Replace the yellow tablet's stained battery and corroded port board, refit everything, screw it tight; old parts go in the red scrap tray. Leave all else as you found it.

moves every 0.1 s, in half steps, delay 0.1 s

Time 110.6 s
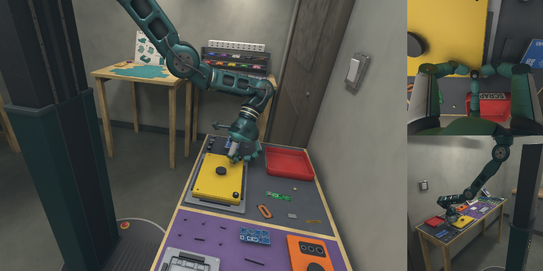C529 R537610409501600500578499562025t500479637i518510636m482511637e490528413

R500500498500610502500
R500498498500610502500
R500498498500610500500
R500500498500610500500
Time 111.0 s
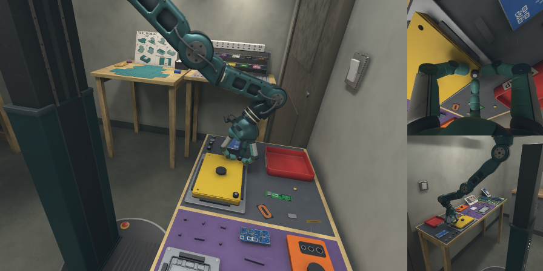C529 R537610409500600499599500488025t500479637i518510636m482511637e495523407

R500500498500612500500
R498500500502612500500
R498500500502610500500
R498500500500610500500
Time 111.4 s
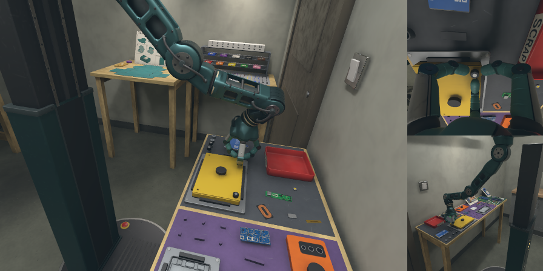C529 R537610409500600500552500415025t500479637i518510636m482511637e486531401

R500500500500612500500
R498502500500612500500
R498502500500610498500
R498500498500610498500
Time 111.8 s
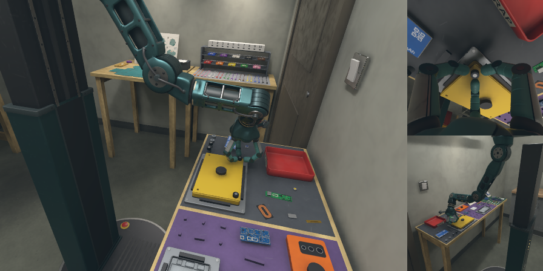C529 R537610409500600499475499403025t500479637i518510636m482511637e471540401

R498500500500610500500
R498500500500610500500
R498500500500608498500
R498500502500606498500
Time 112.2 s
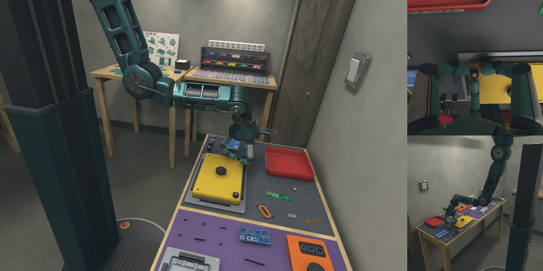C529 R537610409499600500414499449025t500479637i518510636m482511637e458545404

R500500502500584498500
R502500502502544498500
hold
R500500502500502500500
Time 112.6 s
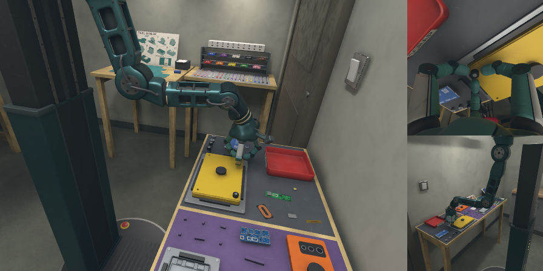C529 R537610409500600501403501476025t500479637i518510636m482511637e454546406

hold
R500500500
Rt500506500i496498500m504497500
hold
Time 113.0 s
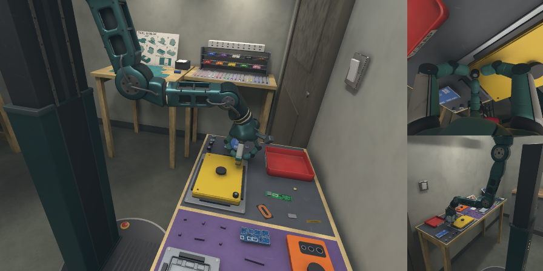C529 R537610409500600500403500476020t500482637i516509637m484509637e454546406

Ri496497500m504497500
Rt500504500i496497500m505497500
Rt500499500i496497500
Rt500500499i499500499m501500499
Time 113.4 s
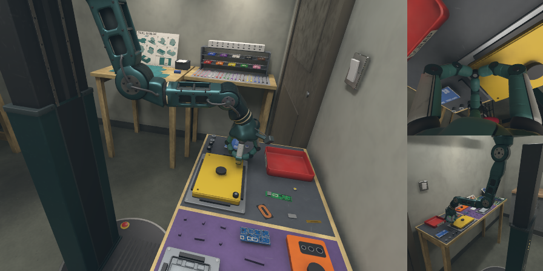C529 R537610409500600500403500476013t500484637i513507637m487507637e454546406

Rt500503497i495497496m505497496
Rt500508495i491495493m509495493
Rt500510493i488493490m512493490
Rt500509494
R498500500500482500500t500508495
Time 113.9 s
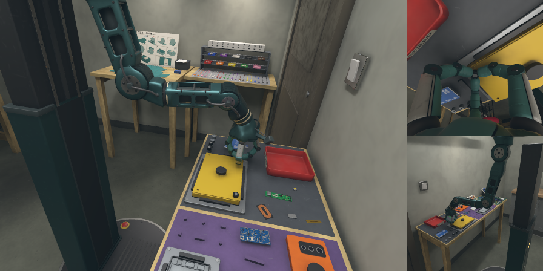C529 R537610409500600500403500476011t500486635i512507636m488507636e454546406

R498498500500444502500
R498500500500410502500t500505497i492495494m508495494
R498500500500392500500
R498498500500386500500t500507496i490494493m510494493
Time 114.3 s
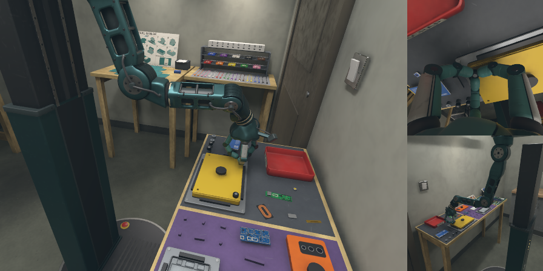C529 R537610409499600500423499437011t500486636i512507636m488507636e460544404

R500500500502384500500t500508495i489493492m511494492
R500500500502384500500i488493491m511493491
R500498500500384500500
R500500500500382500500
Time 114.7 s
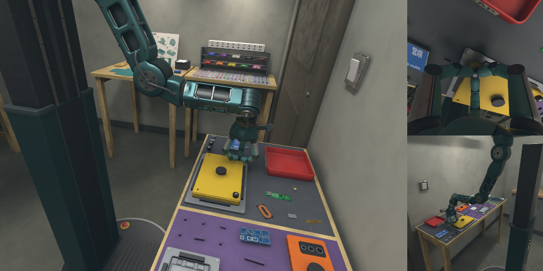C529 R537610409500600499505499400011t500486636i512507636m488507636e474538401

R500500500500382502500
R500498500500384502500
R500498500500384500500
R500498500500384500500
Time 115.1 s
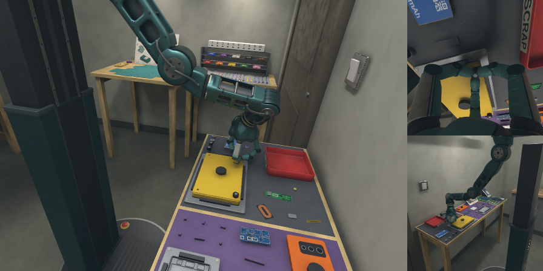C529 R537610409500600500578500437011t500486636i512507636m488507636e489528403

R500498500500384500500
R498498500500384500500
R498498500500384500500
R498500500498384500500
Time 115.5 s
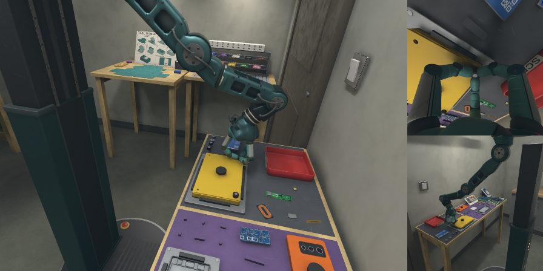C529 R537610409501600500599499516011t500486636i512507636m488507636e494524409

R498500500498384500500
R498498500500384500500
R498500500500384500500
R498500500500382500500
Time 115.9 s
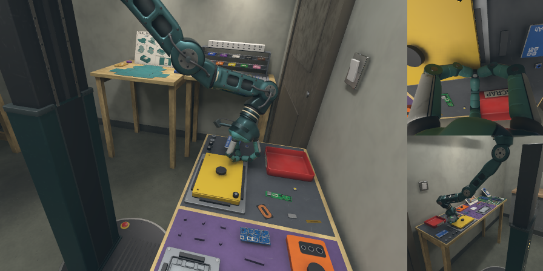C529 R537610409500600501563499577011t500486636i512507636m488507636e485532414

R498500500500382498500
R498500500500384498500
R498500500500384498500
R498500500500382498500
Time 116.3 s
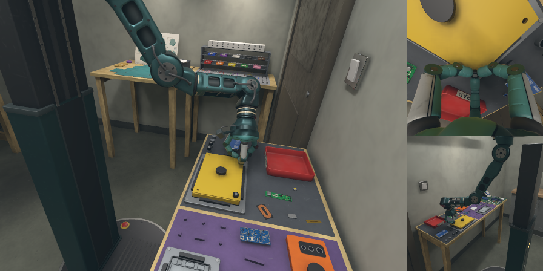C529 R537610409500600500485500599011t500486636i512507636m488507636e469540413

R498500500502382500500
R498500500502384500500
R498500500502392498500
R498500500502400498500
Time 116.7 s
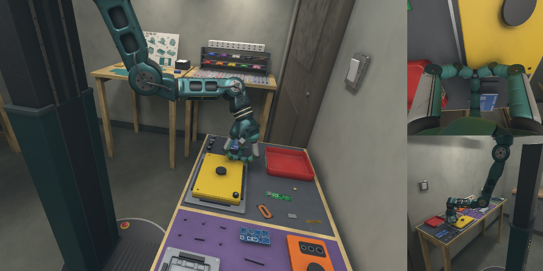C529 R537610409499600500412499547011t500486636i512507636m488507636e457545409

R498500500502430498500
R500498500502468498500
hold
hold
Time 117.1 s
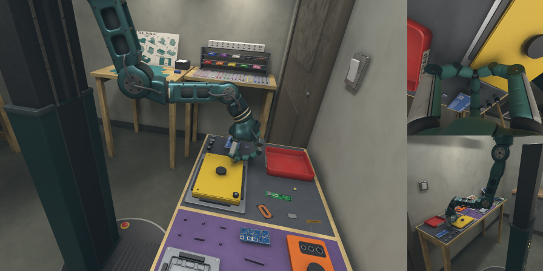C529 R537610409499600499402499518011t500486636i512507636m488507636e454545408

hold
hold
Ri488492490m511493491
hold
R502496500
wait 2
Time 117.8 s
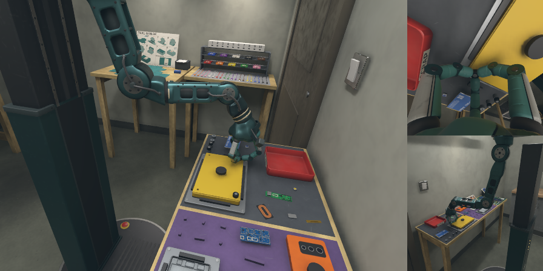C529 R537610409500600500402500518011t500486636i512507636m488507636e454545408

R500498500
R500498500500502500500t500505497i492495494m508495494
R500498500500508500500t500501500i498499499m502499499
R500498500500516500500t500499500i501500500m499500500
R500498500500534500500t500498500i501501500m499501500
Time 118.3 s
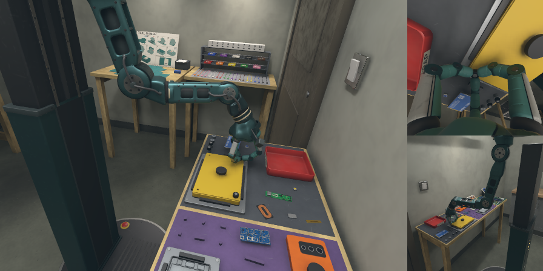C529 R537610409500600500402500522012t500486636i512507636m488507636e455545408

R498498500500556500500t500498499i501501499m498501499
R498500500500584500500t500498499i502501499m498501499
R500500502500602500500t500495500i504502500m496502500
R502500502500610500500
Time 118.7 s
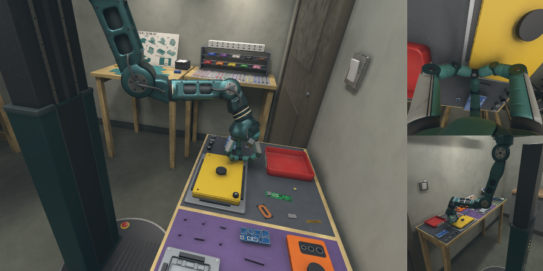C529 R537610409500600501429499571019t500482636i515509636m485509636e460544411

R502500502500612500500i503502501
R502500500500612500500
R502500500498610500500
R500500500500610500500
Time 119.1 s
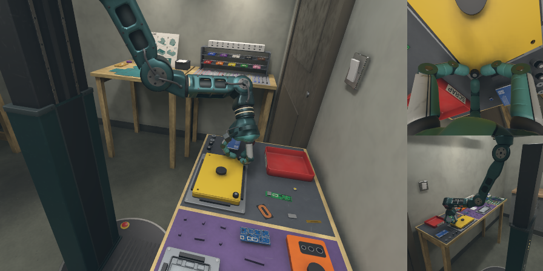C529 R537610409501600501491499600024t500479636i518510637m483510636e474538414

R500500500500612500500
R500500500500612502500
R502498500500612502500
R502498498500610502500
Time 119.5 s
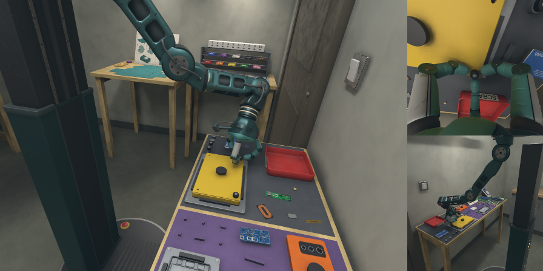C529 R537610409501600500566500575025t500479636i518510637m483510636e489529413

R500498498500610500500
R500500498500610500500
R500500498500612500500
R500500498500612500500
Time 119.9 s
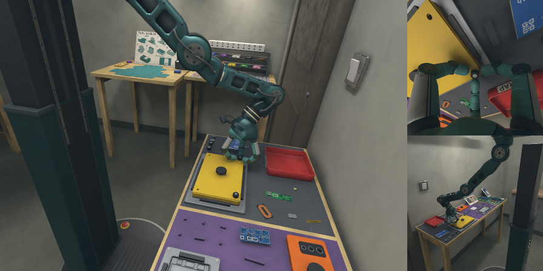C529 R537610409500600499600500506025t500479636i518510637m483510636e495523408

R500500500502610500500
R500500500502610500500
R500500500500612500500
R498500498500612500500
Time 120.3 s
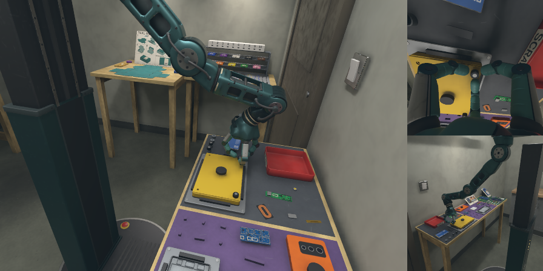C529 R538610409500600499574500433025t500479636i518510637m483510636e487530402

R498500498502610500500
R498500500502610500500
R498500500500610500500
R498500500500612500500
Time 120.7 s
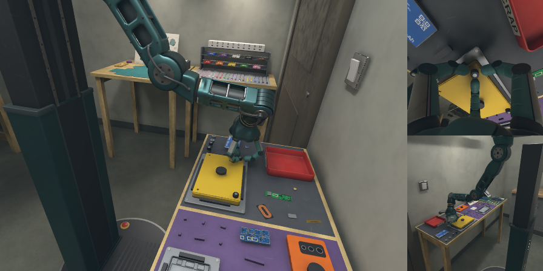C529 R537610409499600500503500400025t500479636i518510637m483510636e473539401

R498500500500612500500
R498502500500610500500
R498502500500608498500
R500500502500606498500
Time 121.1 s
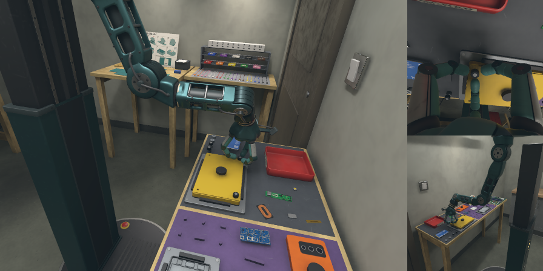C529 R537610409499600500430500428025t500479636i518510637m483510636e459544404

R500500502500596498500
R500500502500562498500
R500500502
hold
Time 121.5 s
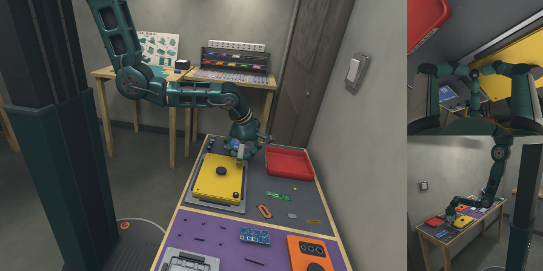C529 R537610409501600500403501476025t500479636i518510637m483510636e454546406

hold
R500500500
hold
hold
R498502500
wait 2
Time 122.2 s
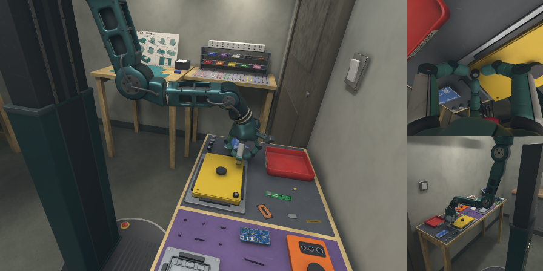C529 R537610409500600500403500476025t500479636i518510637m483510636e454546406

hold
Rt500505500i496497500m504498500
hold
Rt500505500i495497500m504498500
Rt500504500i495497500m504498500
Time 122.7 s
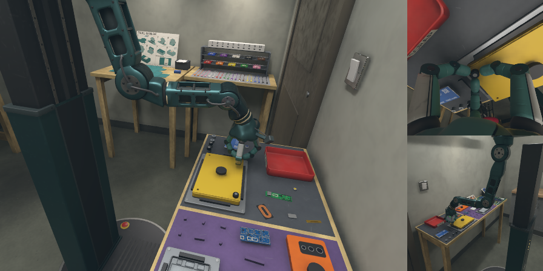C529 R537610409500600500403500476017t500483636i515508637m485508636e454546406

Rt500504500i495497500m504498500
Rt500498500i500500499m504498500
Rt500501499i496498497m503498498
Rt500505496i491495493m507496494
Rt500508495i490494492m508495492
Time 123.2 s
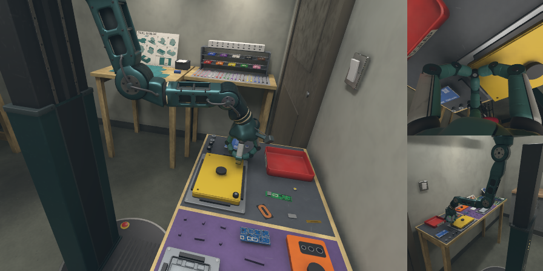C529 R537610409500600500403500476012t500485636i512507637m489507636e454546406

Rm508496494
R500500500500478502500i491495494
R500500500500440502500t500506497
R500500500500410500500
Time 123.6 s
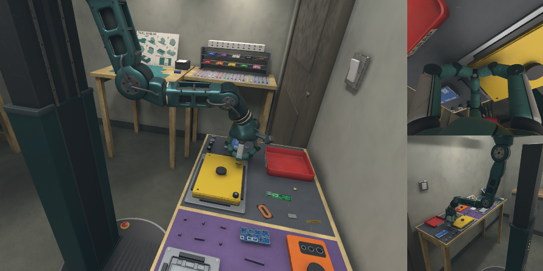C529 R537610409499600500409499458011t500486636i512507636m489506636e456545405

R500500500500394500500t500506496i490494493m508495494
R500500500500386500500t500507495i489493492m510494493
R502500500502382500500t500508495i488492491m511494492
R502500500502382500500i487492490
